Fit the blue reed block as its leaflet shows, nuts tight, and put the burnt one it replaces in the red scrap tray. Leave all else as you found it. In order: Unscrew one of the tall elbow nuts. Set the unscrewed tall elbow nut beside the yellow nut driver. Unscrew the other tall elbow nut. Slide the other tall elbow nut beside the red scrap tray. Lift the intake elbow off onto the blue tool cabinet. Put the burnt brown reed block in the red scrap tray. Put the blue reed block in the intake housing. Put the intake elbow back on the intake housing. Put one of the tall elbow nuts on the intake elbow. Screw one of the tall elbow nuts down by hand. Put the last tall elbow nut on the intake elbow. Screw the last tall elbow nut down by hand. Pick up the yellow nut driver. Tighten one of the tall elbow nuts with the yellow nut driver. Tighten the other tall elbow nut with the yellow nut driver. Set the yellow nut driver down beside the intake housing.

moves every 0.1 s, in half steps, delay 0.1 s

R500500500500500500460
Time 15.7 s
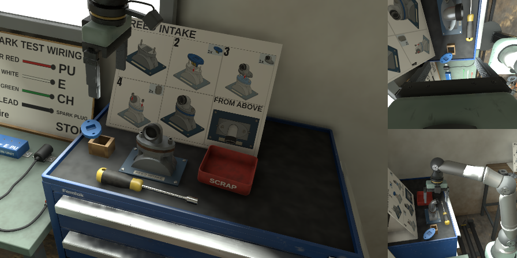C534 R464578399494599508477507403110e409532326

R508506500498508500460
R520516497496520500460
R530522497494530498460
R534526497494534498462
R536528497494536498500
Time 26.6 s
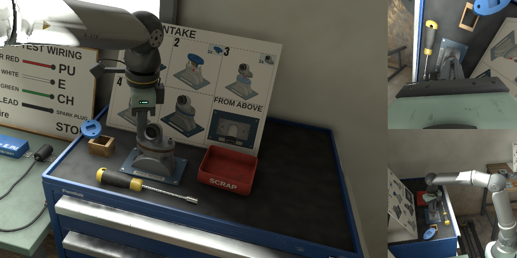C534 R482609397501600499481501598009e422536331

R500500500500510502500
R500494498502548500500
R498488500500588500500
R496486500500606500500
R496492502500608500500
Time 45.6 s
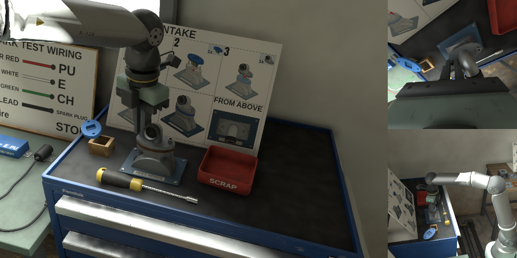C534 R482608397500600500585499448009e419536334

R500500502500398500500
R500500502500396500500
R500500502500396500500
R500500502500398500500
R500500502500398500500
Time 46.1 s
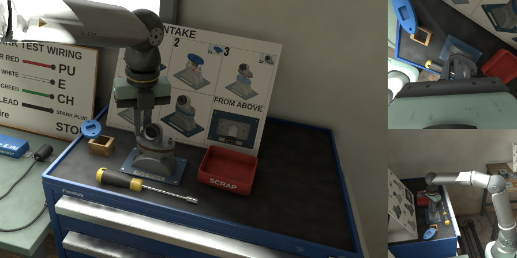C534 R482608397500600500591500542009e420536332

R500502502500398500500
R500500502500398500500
R500500502500398500500
R500502502500398500500
R500502502500398502500
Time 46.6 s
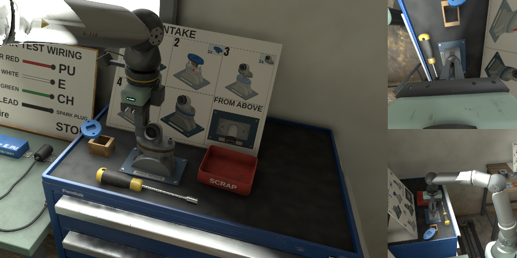C534 R482608397500600500507500600009e422536331

R500502502500398502500
R500500502500406500500
R500498500502442500500
R500494500502480500500
R500490500
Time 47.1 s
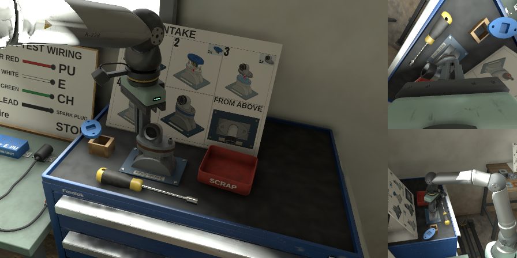C534 R482608397500600500438500578009e423536330

R500488500
hold
hold
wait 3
R500502500
hold
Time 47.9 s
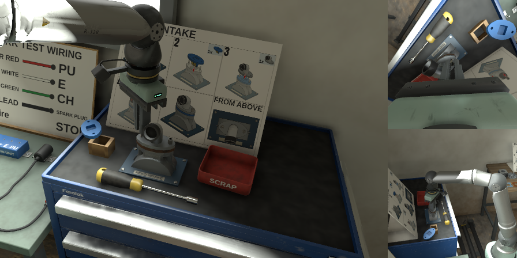C534 R482606397500600500437500577009e423536330

hold
hold
R496476494500502500500
R489450486500508500500
R489430470500516500500
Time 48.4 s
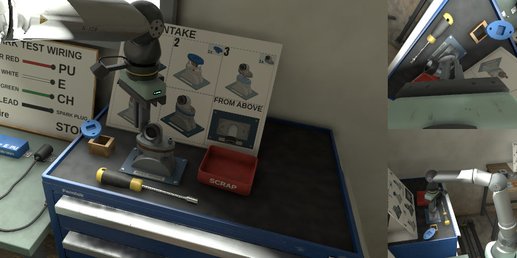C534 R481603396500600500438500578009e422535329

R494426456498526500500
R514446447498552500500
R534478447500578502500
R550510454500592502500
R557532460500596500500
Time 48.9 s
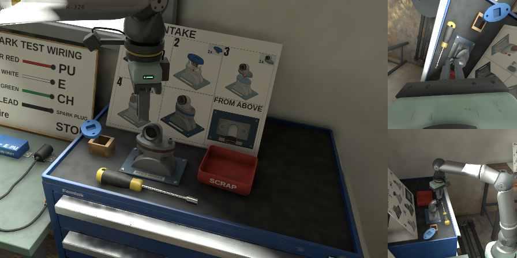C534 R485590384500600500483500598009e417533324

R561546466500596498500
R563552470500596500500
R563560480500592500500e543514514
R564570488498584500500
R560576498498572500500
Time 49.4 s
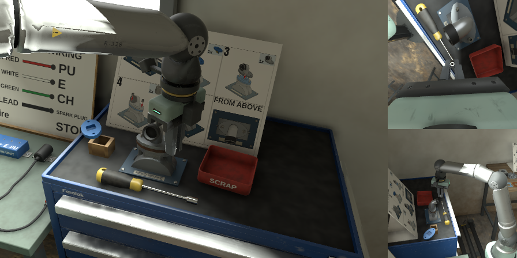C534 R504606376499600500572501569009e429537328

R552576510500558498500
R540566511500542498500
R528554509500528498500
R516546505500516498500
R506540502500508500500
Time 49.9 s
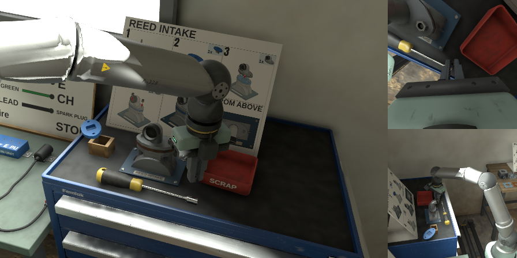C534 R514623378500600499592500539009e437542334

R502534500
R500532502
R500520500
R500506500
hold
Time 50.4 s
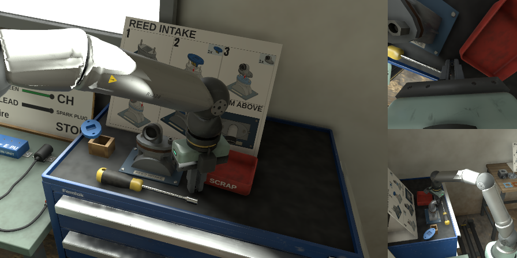C534 R514630378500600500593500537009e440544336

hold
R500504500500500500510
R500504500500500500508
hold
hold
hold
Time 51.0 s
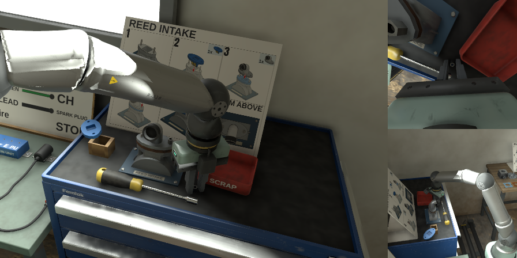C534 R514630378500600500593500537017e440544336

hold
R500470500
R500442502500504500500
R503434516500530500500
R507444532500560500500
R508460542500584500500
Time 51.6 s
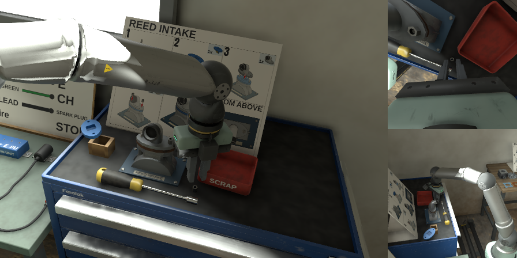C534 R515620380500600500596500527017e438543335

R504472544500600500500
R491478538500606500500
R479480525500606500500
R468478511500606500500
R464480505500604500500
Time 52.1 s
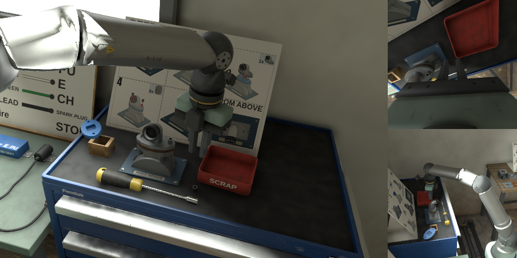C534 R513611390500600500573500432017e434544343

R462480503500606500500
R464478505500606500500
R466478509500606500500
R468480513500602500500
R472492513500588500500
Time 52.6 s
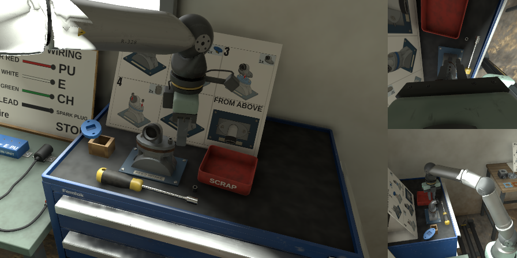C534 R503606391500600500491500400017e427541343

R480506511500570500500
R488520506500540500500
R494530502500514500500
R496522500
R498510500500498500483
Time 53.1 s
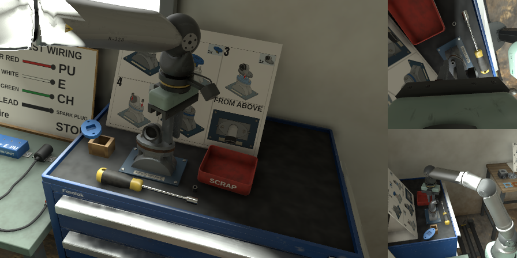C534 R499608394500600500441500419017e423541344

hold
hold
hold
hold
hold
R500502500500454500500
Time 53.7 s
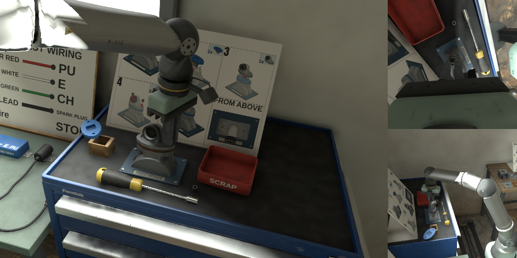C534 R498609394500600500442500419009e423540344

R500502500500408500500
R500502500500392500500
R500502500500390502500
R500502500500390502500
R500502500500392500500
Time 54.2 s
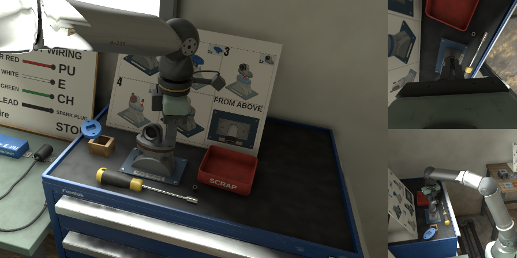C534 R498609393500600500524500403009e425540342

R500502500500392500500
R500502502500390500500
R500502502500390500500
R500502502500392500500
R500502502500392500500
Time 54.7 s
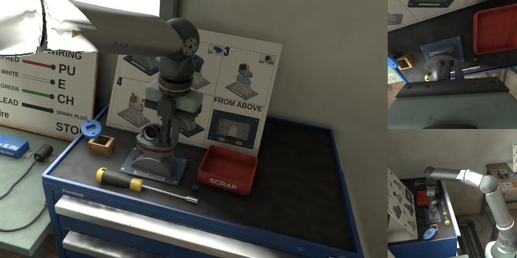C534 R498609393500600500596500473009e427540339

R500502502500392500500
R500502502500390500500
R500502502500390500500
R500502502500392500500
R500502502500392500500
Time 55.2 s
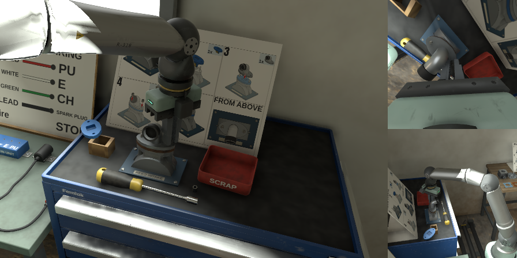C534 R498609393500600500572500570009e430539336

R500502502500392500500
R500502502500390500500
R500502500500390500500
R500502500500400502510
R500502500500438502508
